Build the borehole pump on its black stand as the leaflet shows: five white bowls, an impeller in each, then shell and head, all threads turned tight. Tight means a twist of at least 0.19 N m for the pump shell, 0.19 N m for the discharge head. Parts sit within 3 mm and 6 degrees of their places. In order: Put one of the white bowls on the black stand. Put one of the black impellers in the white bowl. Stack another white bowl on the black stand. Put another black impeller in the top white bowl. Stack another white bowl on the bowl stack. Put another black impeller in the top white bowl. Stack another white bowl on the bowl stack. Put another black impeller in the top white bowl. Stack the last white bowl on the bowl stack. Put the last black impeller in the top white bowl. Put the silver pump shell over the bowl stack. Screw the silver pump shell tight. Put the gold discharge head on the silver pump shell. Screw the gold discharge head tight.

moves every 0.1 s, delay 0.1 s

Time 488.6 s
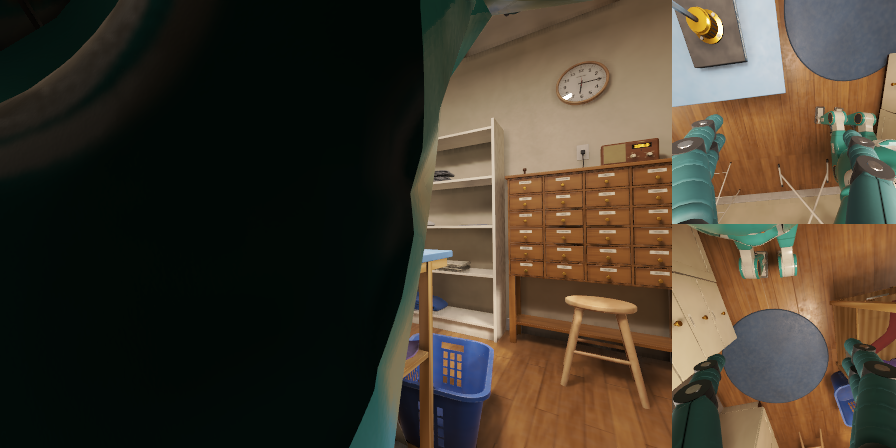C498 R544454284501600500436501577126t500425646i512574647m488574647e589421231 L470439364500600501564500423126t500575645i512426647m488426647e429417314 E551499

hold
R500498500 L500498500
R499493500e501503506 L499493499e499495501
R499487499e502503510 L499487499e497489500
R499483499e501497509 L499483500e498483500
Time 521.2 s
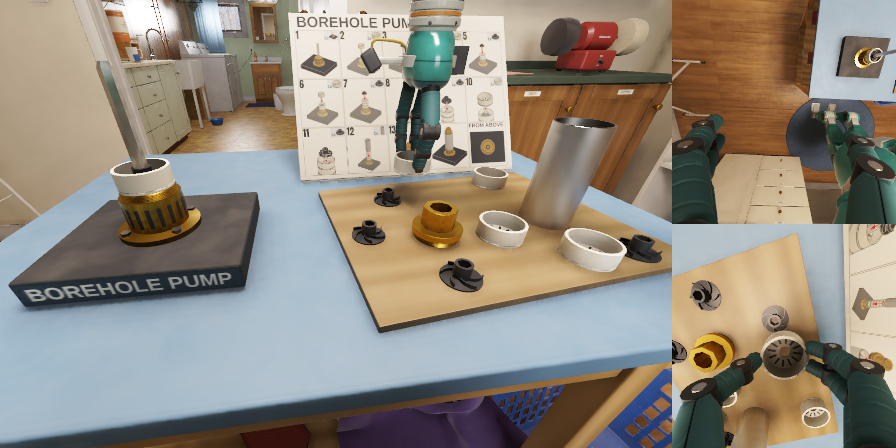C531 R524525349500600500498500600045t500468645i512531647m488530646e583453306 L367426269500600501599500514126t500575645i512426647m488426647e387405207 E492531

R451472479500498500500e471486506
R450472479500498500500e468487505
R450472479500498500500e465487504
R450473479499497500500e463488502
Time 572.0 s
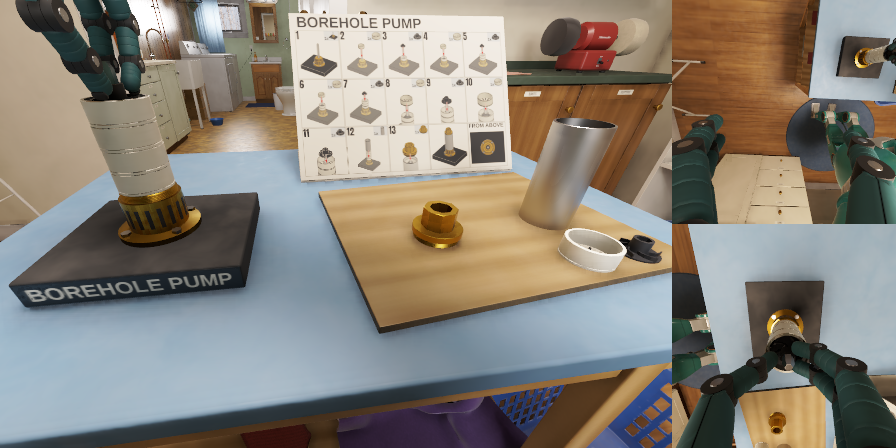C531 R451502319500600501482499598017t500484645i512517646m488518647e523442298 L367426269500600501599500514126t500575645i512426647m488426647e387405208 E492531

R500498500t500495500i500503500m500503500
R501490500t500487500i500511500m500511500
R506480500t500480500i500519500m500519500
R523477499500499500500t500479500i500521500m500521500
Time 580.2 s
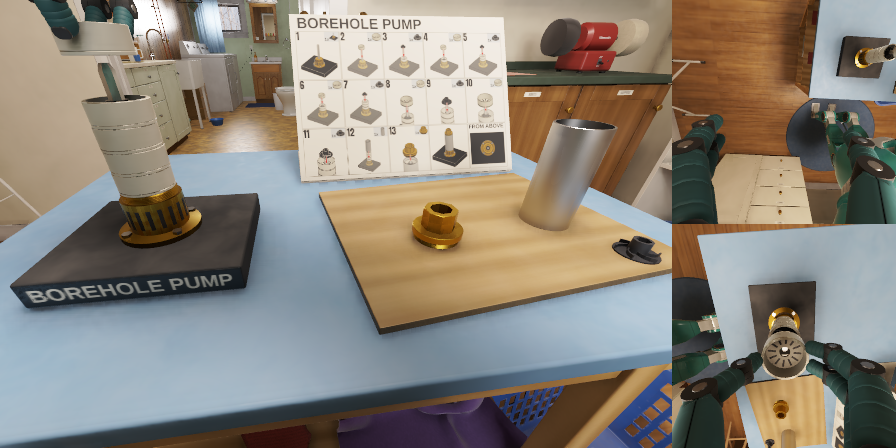C531 R451492320501600501487499599045t500469645i512531646m488531647e521437296 L367426269500600501599500514126t500575645i512426647m488426647e387405207 E492531

R500508499
R500512500
R500515500
R500513500
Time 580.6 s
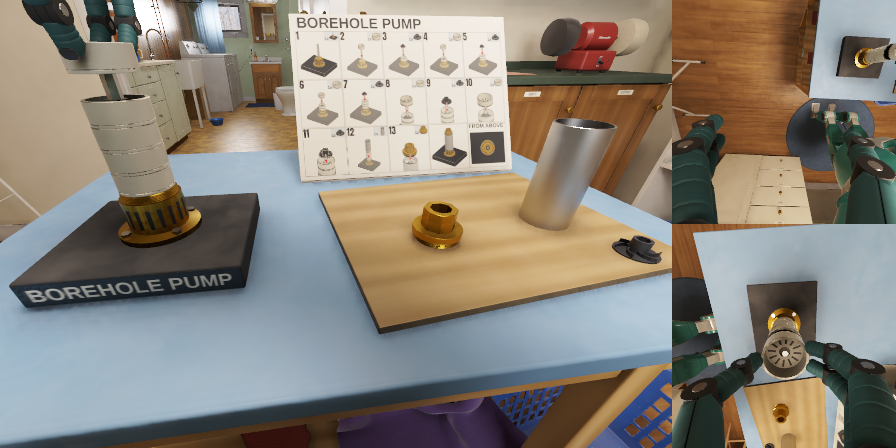C531 R451496320501600501487499599045t500469645i512531646m488531647e521440297 L367426269500600501599500514126t500575645i512426647m488426647e387405207 E492531

R500509500
R500505500
hold
hold
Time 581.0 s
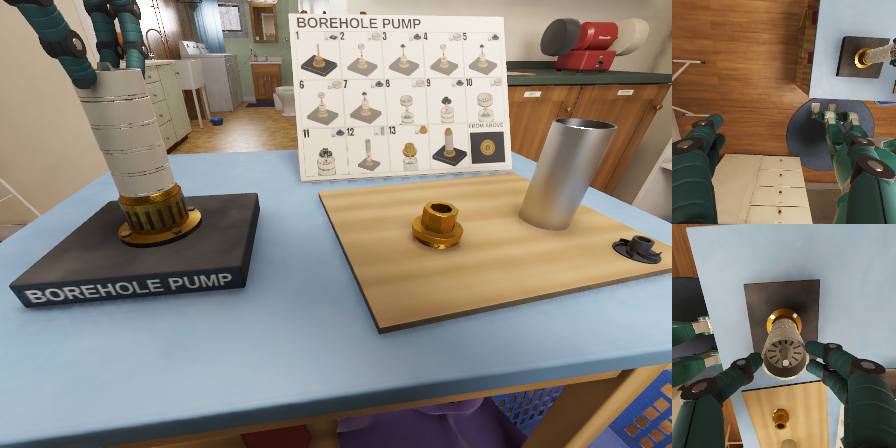C531 R451500320501600501487499599045t500469645i512531646m488531647e521441297 L367426269500600501599500514126t500575645i512426647m488426647e387405207 E492531

Rt500509499i500494499m500493499
Rt500503500i500498500m500497500
Rt500499500i500501500m500501500
Rt500498500i500502500m500502500
Rt500497500i500503500m500503500
Rt500496500i500504500m500504500
Rt500495500i500505500m500505500
Rm500503500
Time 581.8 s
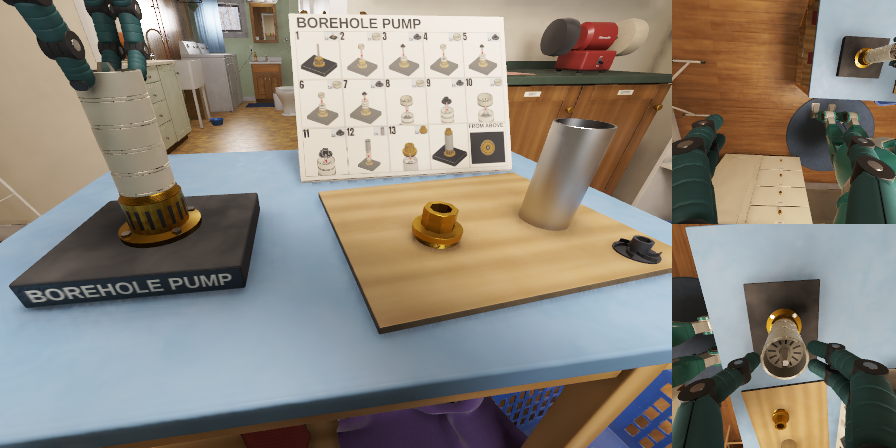C531 R451500320501600501487499599055t500464646i512535647m488536647e521441297 L367426269500600501599500514126t500575645i512426647m488426647e387405207 E492531

hold
hold
R501499500t500505500i500496500m500496500
R506492500t500512500i500488500m500488500
R515484499t500512500m500488500
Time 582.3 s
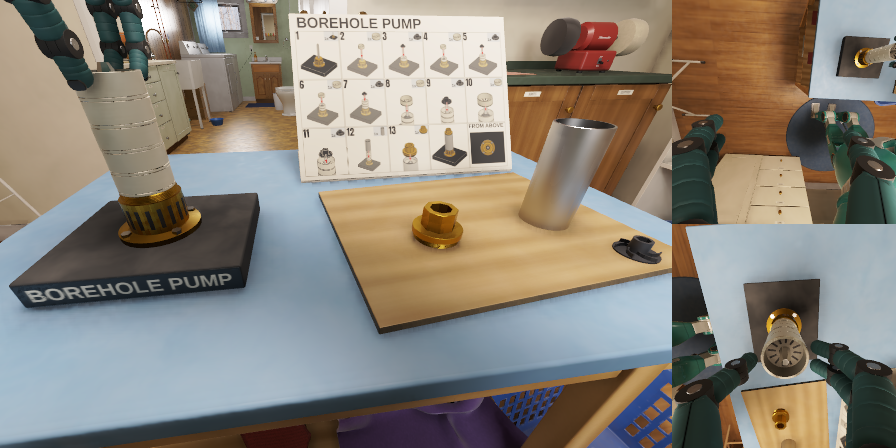C531 R452498320501600501487499599051t500465646i512534647m488534647e523440298 L367426269500600501599500514126t500575645i512426647m488426647e387405207 E492531

R533484499t500511500i500488500m500488500
R551488499t500504499i500497499m500497499e553484516
R561493499500501500500t500503500i500497500m500497500e563487514
R564496498499502500500t500503499i500498499m500497499e565490509
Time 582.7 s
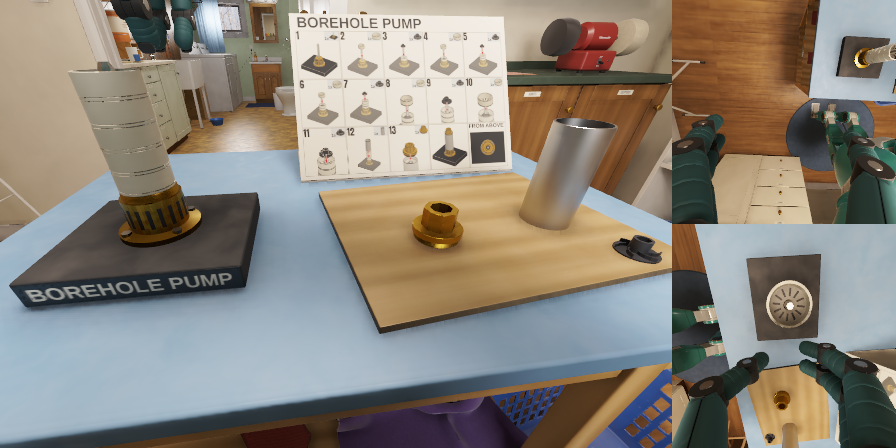C531 R475493319501600502488498599032t500475645i512525646m488524647e544434304 L367426269500600501599500514126t500575645i512426647m488426647e387405207 E492531

R564499497499503499500t500507498i500495499m500494499
R564501497499503499500t500501500i500499500m500499500
R564500498499503500500t500504499i500497500m500497499
R564500498499503500500t500498501i500500501m500501501e561499488
